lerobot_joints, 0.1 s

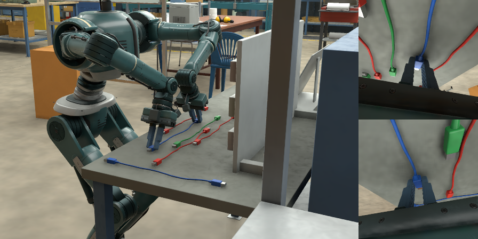R joints 98 39 -125 115 -104 88 -12, 383 -260 16, 1 -47 -88, 100 0 0, 15. L joints 94 8 -117 98 -91 91 0, 383 84 16, 1 47 -88, -100 0 -1, 15. Torso joints 310. Base. Camera 1137 -1523 555, -44 85 -29, 89 46 0
{"right_j1.pos": 98.1, "right_j2.pos": 38.7, "right_j3.pos": -124.7, "right_j4.pos": 115.1, "right_j5.pos": -103.9, "right_j6.pos": 87.9, "right_j7.pos": -11.9, "right_grip.pos": 13, "left_j1.pos": 93.7, "left_j2.pos": 7.9, "left_j3.pos": -117.2, "left_j4.pos": 98.4, "left_j5.pos": -90.8, "left_j6.pos": 90.9, "left_j7.pos": 0.0, "left_grip.pos": 13, "t1.pos": 310.2, "forward.pos": 0.0, "left.pos": 0.0, "turn_left.pos": 0.0}

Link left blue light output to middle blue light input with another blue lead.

{"right_j1.pos": 98.3, "right_j2.pos": 38.8, "right_j3.pos": -124.5, "right_j4.pos": 115.3, "right_j5.pos": -103.7, "right_j6.pos": 88.1, "right_j7.pos": -12.0, "right_grip.pos": 0, "left_j1.pos": 94.0, "left_j2.pos": 8.0, "left_j3.pos": -117.1, "left_j4.pos": 98.9, "left_j5.pos": -91.0, "left_j6.pos": 91.0, "left_j7.pos": -0.5, "left_grip.pos": 0, "t1.pos": 310.2, "forward.pos": 0.0, "left.pos": 0.0, "turn_left.pos": 0.0}
